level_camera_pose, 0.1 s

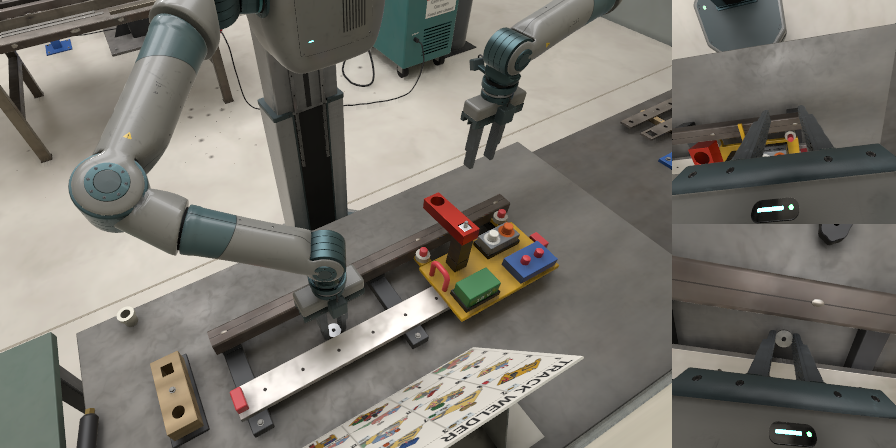R -48 821 417, 0 100 0, 88 0 48, 29. L 304 657 761, 0 100 0, 88 0 48, 50. Base. Camera 835, -4 76 65, 100 5 0
R488705354500600500588500548029 L576664440500600500588500548050 B500500500

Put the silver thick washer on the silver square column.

R488705354500600500588500548000
